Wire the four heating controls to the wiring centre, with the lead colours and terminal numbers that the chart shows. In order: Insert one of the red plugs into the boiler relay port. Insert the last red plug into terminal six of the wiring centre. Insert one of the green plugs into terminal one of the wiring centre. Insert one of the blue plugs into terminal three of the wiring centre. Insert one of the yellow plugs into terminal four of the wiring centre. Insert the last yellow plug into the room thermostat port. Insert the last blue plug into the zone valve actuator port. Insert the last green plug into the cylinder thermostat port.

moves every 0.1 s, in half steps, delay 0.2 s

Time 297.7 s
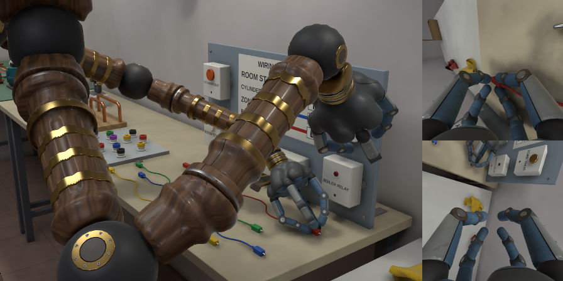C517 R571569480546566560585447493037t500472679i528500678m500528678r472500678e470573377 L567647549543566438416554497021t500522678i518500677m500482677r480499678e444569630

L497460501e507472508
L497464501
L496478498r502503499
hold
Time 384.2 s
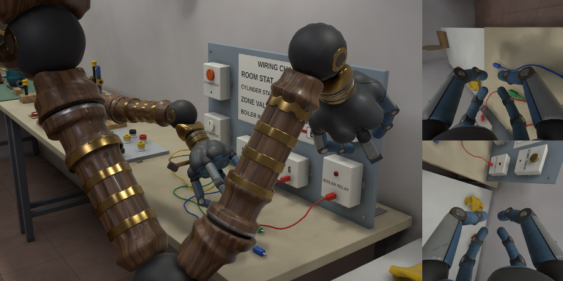C517 R571569479546566560584447493038t500471679i529500679m500528679r471500679e482608419 L515630541548566441416553491038t500529679i529500679m500471679r471500679e402589649

L522532471e530510474
L531544461e540514466
L534546456e541518459
L531546457501500498500
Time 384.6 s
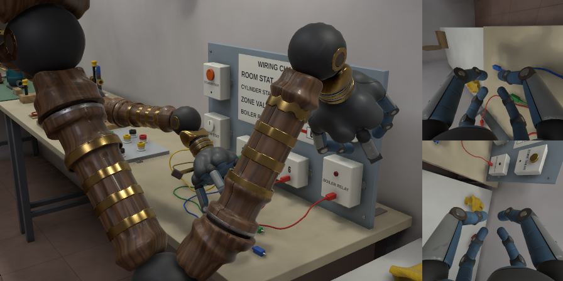C517 R571569478546566560584447493038t500471679i529500679m500528679r471500679e482608419 L520636535547566441416553491038t500529679i529500679m500471679r471500679e407591644

L528540464
L519530473
L512520479
L509514486
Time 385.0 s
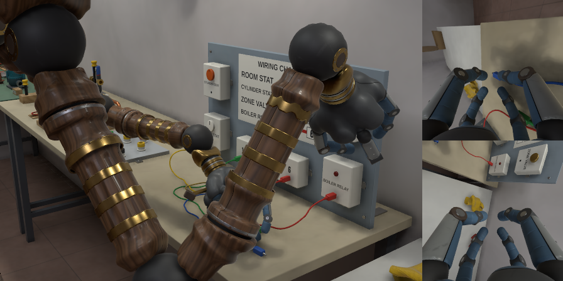C517 R571569479546566560584447493038t500471679i529500679m500528679r471500679e482608419 L527645527547566441416553492038t500529679i529500679m500471679r471500679e414595636

L506510492t500498500i498500500m500502500r503500500
Lt500495500i492500500m500508500r508500500
L497500501i496500500m500505500r505500500
L495502502t500495500i495500500m500505500r505500500
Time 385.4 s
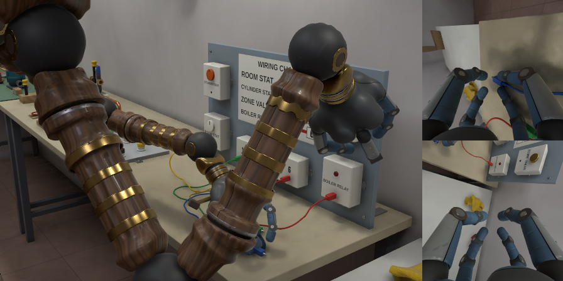C517 R571569479546566560584447493038t500471679i529500679m500528679r471500679e482608419 L529648525548566442416554492034t500527679i527500679m500473679r474500679e415596634

L495502502t500495500i495500500m500505500r505500500
L495502502t500499500i499500500m500501500r501500500
L495502502t500499499i497500498m500503498r504501498
Lt500499498r504502497
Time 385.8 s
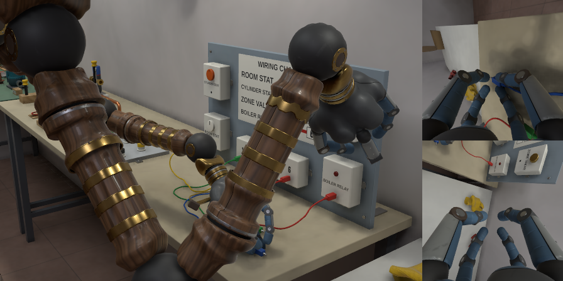C517 R571569479546566560584447493038t500471679i529500679m500528679r471500679e482608419 L528648526548566442416554492023t500522679i521500679m500479679r478499680e415596634

L497498503t500497499i496500499m500504499r506502498
L497492501i497500499m500503499
L497482501
L497470501
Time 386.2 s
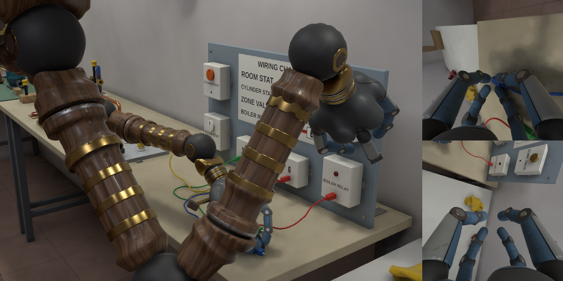C517 R571569479546566560584447493038t500471679i529500679m500528679r471500679e482608419 L528648526548566442416554492020t500522679i518500677m500482677r480498679e414596634

L497462501e513480510
L498462499r504504498
L498466499
L496480500
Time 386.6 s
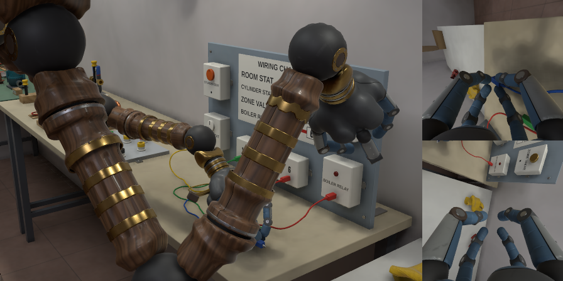C517 R571569479546566560584447493038t500471679i529500679m500528679r471500679e482608419 L528641526548566442416554491019t500522679i517500677m500483677r480498679e416593636

L497492501
hold
hold
L503478503500494500500
L507458508500488500500
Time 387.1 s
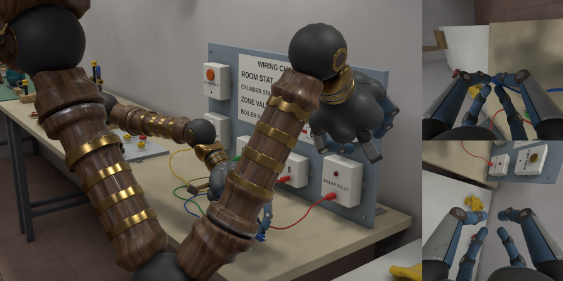C517 R571569479546566560584447493038t500471679i529500679m500528679r471500679e482608419 L528639526548566442416554492019t500522679i517500677m500483677r480499679e416593637

L509446509500480500500
L512442508500472500500
L514440509501466498500e505520476
L513442510501464498500e507520470
